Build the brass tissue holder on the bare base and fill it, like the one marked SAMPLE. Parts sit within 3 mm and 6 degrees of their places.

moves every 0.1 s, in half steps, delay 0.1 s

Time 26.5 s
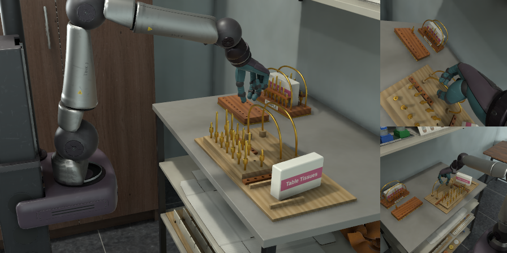C524 R542625581500600500572500569020t515530624i524565625m507565625r490540566l478539559e438556549

R490512376500476500500
R492524405500482500500
R494526442
R498522470
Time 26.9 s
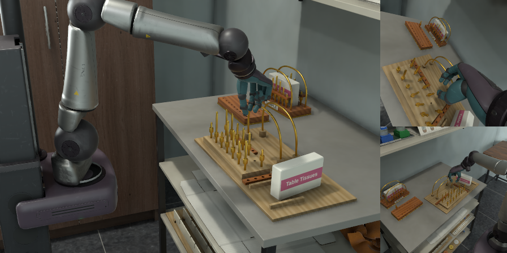C524 R540627562500600501563499578020t515530624i524565625m507565625r490540566l478539559e440556546

hold
hold
hold
hold
hold
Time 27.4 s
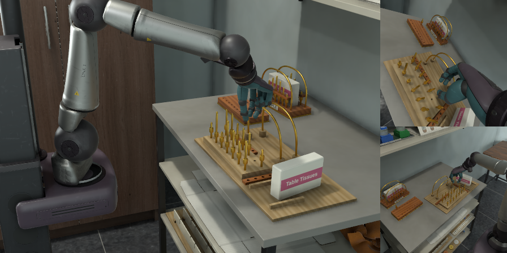C524 R540630560500600501562500579020t515530624i524565625m507565625r490540566l478539559e441557545

hold
hold
R497500500
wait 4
R500516500498498499500
R500538500
R502576501
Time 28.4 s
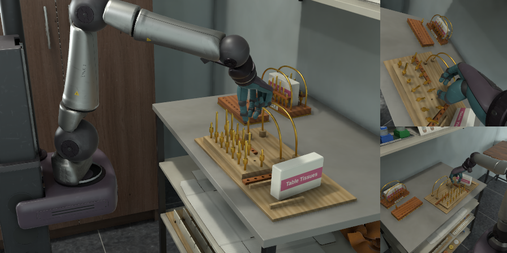C524 R540631560500600500562500579020t515530624i524565625m507565625r490540566l478539559e441557545

R500604500
R500606500
R498590499t500504500i500495500m500495500
R498560499
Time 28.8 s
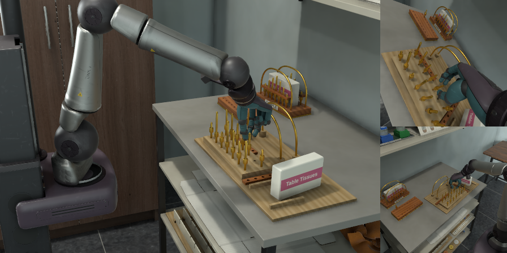C524 R541645560500600500561500579020t515530624i524564626m507564625r490540566l478539559e446558545

R497536498i500494500m500495500
R498516499t500503500i500494500m500495500
Rt500503500i500494500m500495500
Rt500503500i500494500m500495500
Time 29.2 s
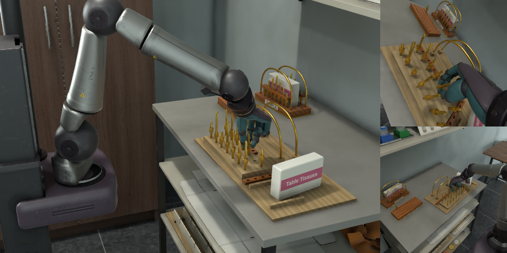C524 R541651560500600500561500579008t515534624i524557626m507558625r490540566l478539559e449559544

Rt499500500i500498500m500499500
Rt500505499i499498499m500498499
Rt501510497i499497498m499497498r500500497l501501498
R498496499t502512496i499495497m499495497
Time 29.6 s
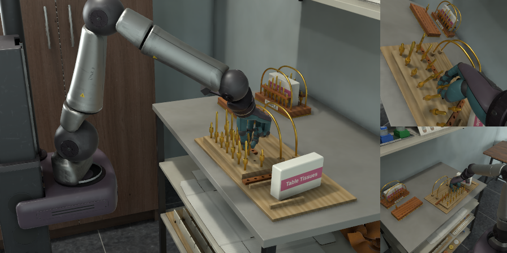C524 R541652560500600500561500579006t515534624i524555626m507556626r490540566l478539559e449559544

R498482499i499495498r500500497l501500497
R498458499t501511497i499494498m500494498r500500497l500500498
R498420499l500500498
R498386503t500510497r500500497l500500498
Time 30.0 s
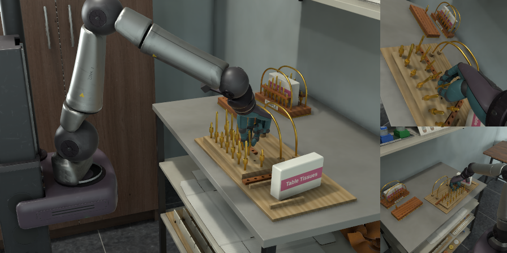C524 R541648560500600500561500579004t516536624i524554625m506556625r490540562l479540556e448558544

R499364514500502500500i498494498m500493497r500500497l501501498
R499360530500506500500
R502380565499512502500r500501497l500501498
R503408596499518502500
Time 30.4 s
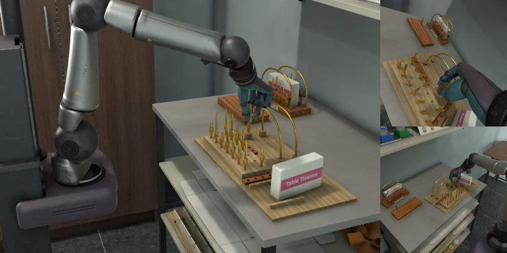C524 R541629563500600500562500578004t516536624i524554625m507556626r490540559l479540554e442557546

R506444626500524500500
R507472640500528500500r499501499l500501498
R509492649501530498500
R508504653501530498500
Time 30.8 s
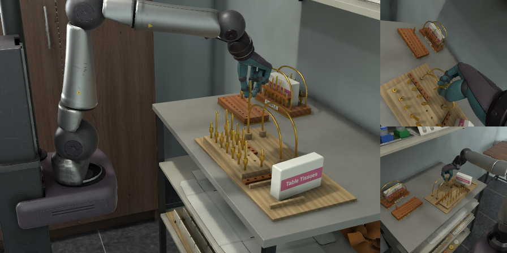C524 R542620582500600499572501570004t516536624i524554625m507556626r490541557l478541552e438556548

R508514653501530498500r500502499
R509522651501530498500
R509528649501530498500
R507534647501530498500
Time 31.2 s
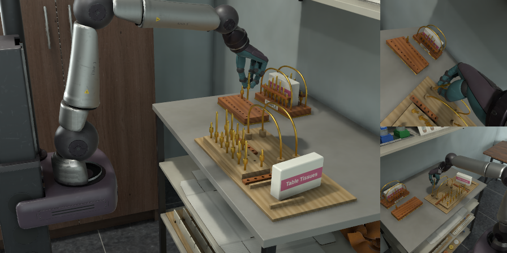C524 R544622605500600499582501557004t516536624i524554625m507556626r490543556l478542551e442557552

R507536647501530498500e543522579
R507538647501530498500
R508540646501530498500
R508540646501530498500
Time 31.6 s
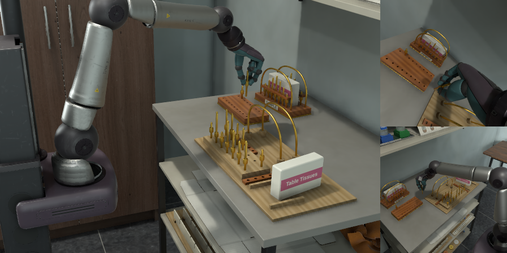C524 R545628629500600499590501544004t516536624i524554625m507556626r490543556l478542551e449560563

R507540645501530498500
R507540645501530498500
R506540642501528498500
R506544632501526498500
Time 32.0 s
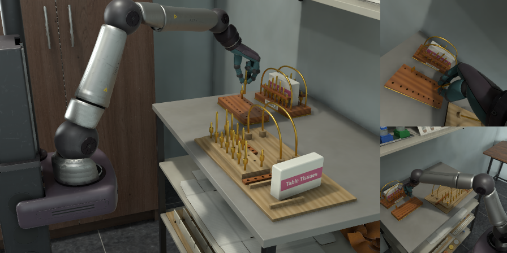C524 R547634652500600499596501529004t516536624i524554625m507556626r490543556l478542551e455567580

R505554605500522500500
R503562574500516500500
R502552540
R499536517
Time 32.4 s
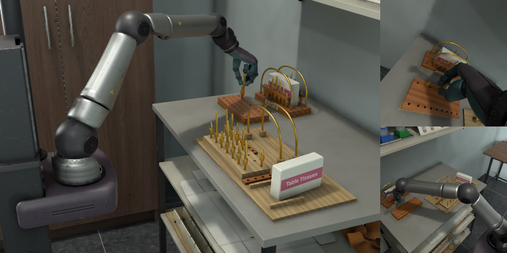C524 R548643668499600499598501517004t516536624i524554625m507556626r490543556l478542551e460579596

hold
R498504499501500498500
hold
hold
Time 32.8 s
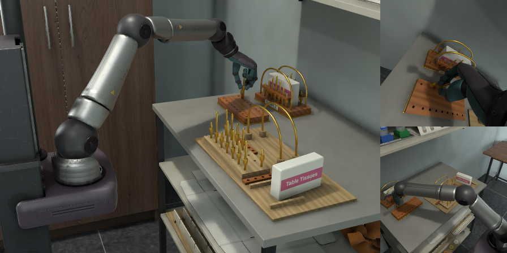C524 R548647670500600499599500516004t516536624i524554625m507556626r490543556l478542551e460581599

Ri499495498m499493496
hold
hold
hold
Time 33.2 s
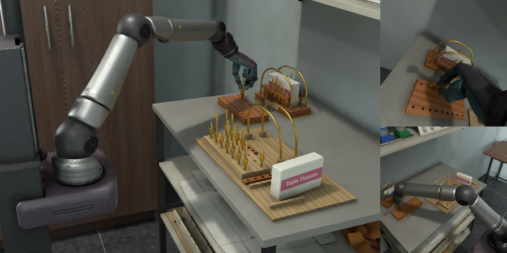C524 R548647670500600499599500517003t516536624i524554625m506556625r490543556l478542551e460581599

R498498496
R499498494
hold
hold
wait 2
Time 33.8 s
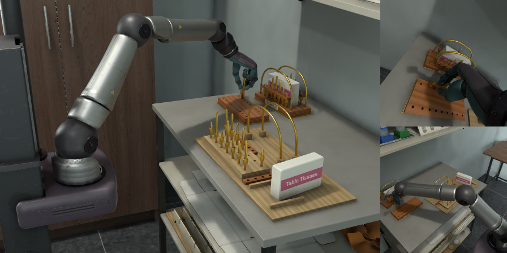C524 R548647669500600499599500517003t516536624i524554625m506556625r490543556l478542551e460581599

hold
hold
Rt499511497
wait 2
R503498500
R504500501
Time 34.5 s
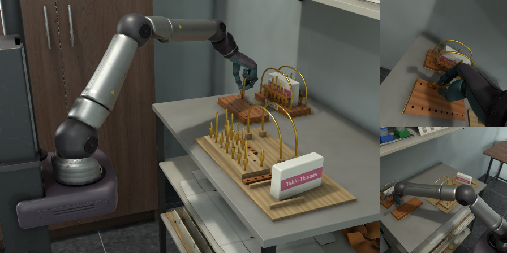C524 R548647669500600499599500517003t515536624i524553625m506556625r490543556l478542551e460581599

R507502501
R503504500
R501504498
R500504497
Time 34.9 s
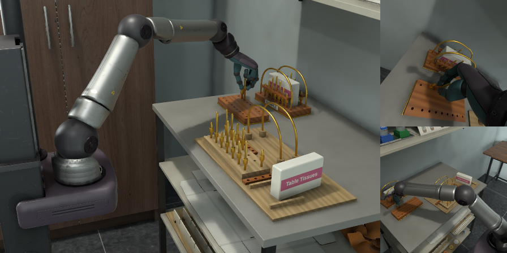C524 R549647670500600499599500517003t515536624i524553625m506556625r490543556l478542551e461582599

R500504497
R500504497
hold
hold
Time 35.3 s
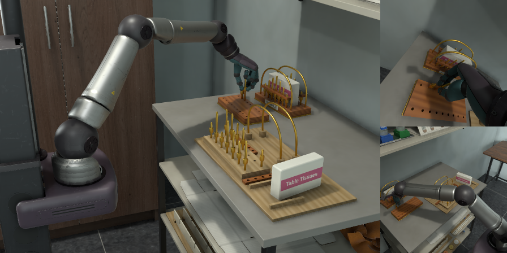C524 R549648670500600499599500517003t515536624i524553625m506556625r490543556l478542551e461582599

hold
R500504497
R500512497
R500520497502500501500
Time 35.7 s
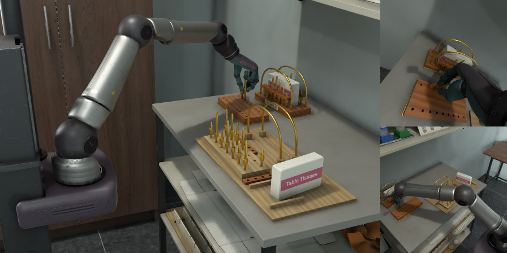C524 R549649670500600499599500517003t515536624i524553625m506556625r490543556l478542551e461582599

R498522496t500508497i499497499m500494497
R498518496t500503499i500499500m500498499
Rt500499500i500501500m500501500
R498504499t500497500i500503500m500503500
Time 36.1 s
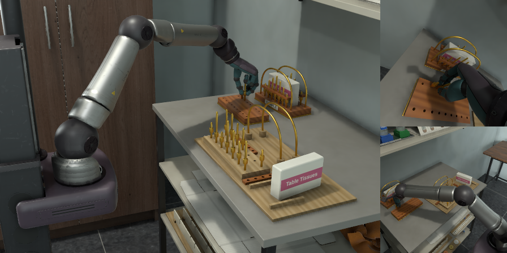C524 R549652669499600500599501517005t515536624i525554626m506557625r490543556l478542551e461583600

Rt500495500i500505500m500505500
Rt500492500i500511500m500508500r500498504l500498504
Rt500496500i499508500m500506500r500499503l500499503
Rm500503500r500498507l501498506
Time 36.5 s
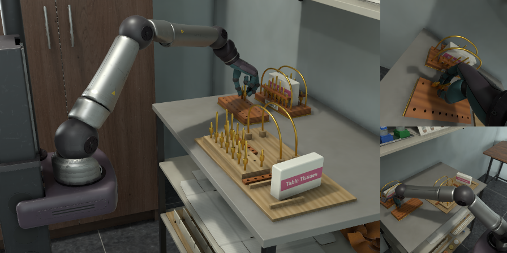C524 R549653670500600500599501517018t515529624i524562625m506563625r490542558l478541553e461583600

Rr500499504l500500503
Rr500500504l500500503
Rr500500502l500500502
Rr500500502
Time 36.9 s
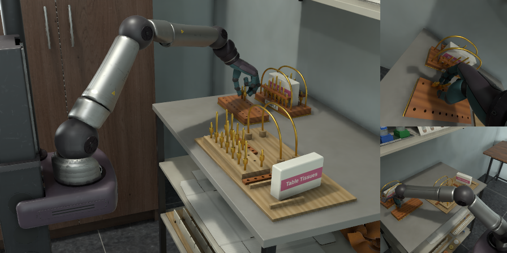C524 R549653670500600500599501517021t515529624i523565625m506565625r490541563l478540557e461583600

R500494497r500500502
R500478497r500500502l501500501
R498454496r500499501
R497418490r500499501
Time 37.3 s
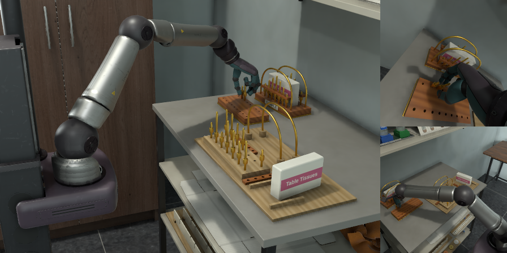C524 R549651670499600500599501517021t515529624i523565625m506565625r490541565l479540559e461583600

R496392479l500499501
R494384449501498498500
R491394420500496500500
R487424386500494500500
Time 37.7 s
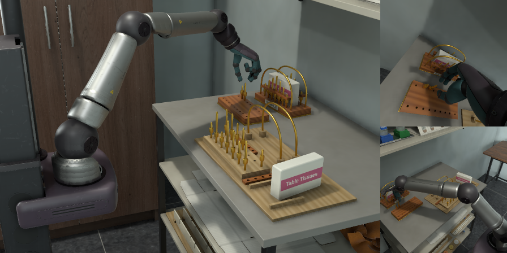C524 R549636666500600500599500517021t515529624i523565625m506565625r490540566l479539560e460579596

R485454367500492500500
R485476354500492500500
R483488350500492500500
R483492350500494500500
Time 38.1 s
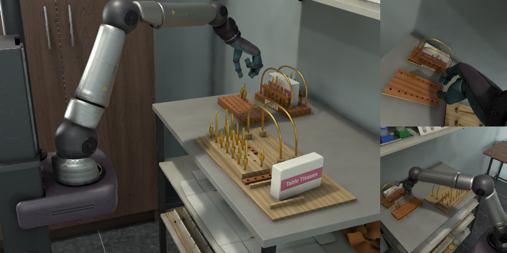C524 R547628646500600500598500521021t515529624i523565625m506565625r490540566l478539560e454568582

R483494350500494500500
R484494348500494500500
R484494348500492500500
R484494348500492500500
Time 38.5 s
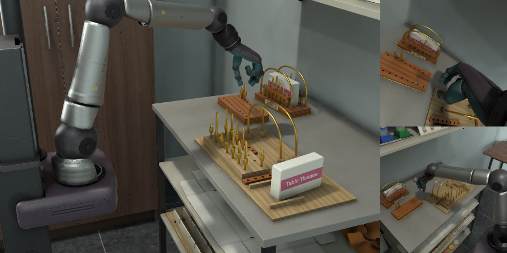C524 R545628623500600500597500524021t515529624i523565625m506565625r490540566l478539560e446560567

R483496350500492500500
R483496350500492500500
R483496350
R484494348500494500500
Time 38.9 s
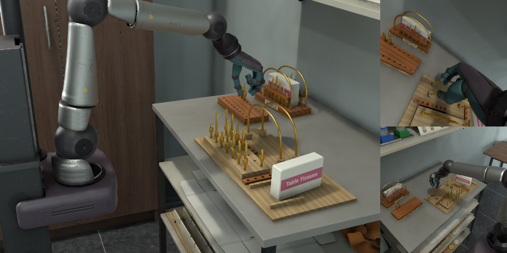C524 R542627599500600501596500529021t515529624i523565625m506565625r490540566l478539560e438556556

R484494348497494500500
R482494347497492500500
R483494350500492500500
R483494350500492500500
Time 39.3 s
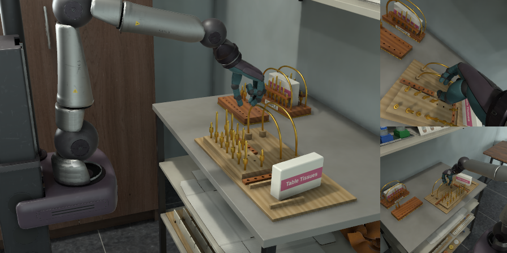C524 R540626576500600500595500532021t515529624i523565625m506565625r490540566l478539560e430555550

R483494350500492500500
R483494352500492500500
R484498361500492500500
R487510383
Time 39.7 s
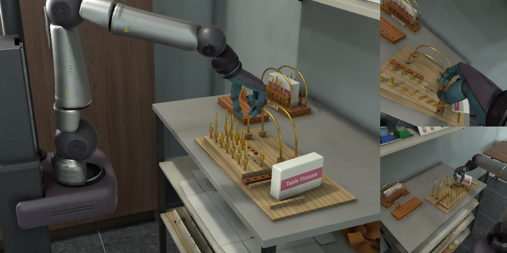C524 R537626553500600500593500536021t515529624i523565625m506565625r490540566l478539560e427555548

R489522413
R494526449
R497520475
hold
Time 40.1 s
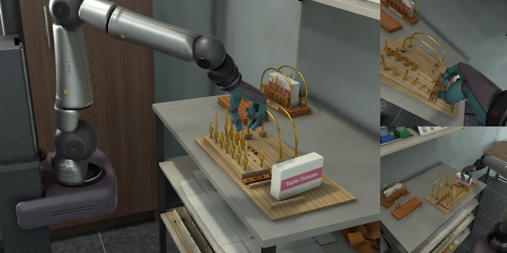C524 R536629539500600501593500537021t515529624i523565625m506565625r490540566l478539560e429555548

R498504496
hold
hold
hold
R500500500500498500500
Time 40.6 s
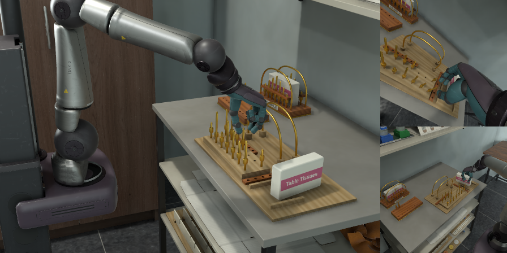C524 R536630539500600500593500537021t515529624i523565625m506565625r490540566l478539560e430555548

hold
R500510500
R499528502
R499560502
R499594502
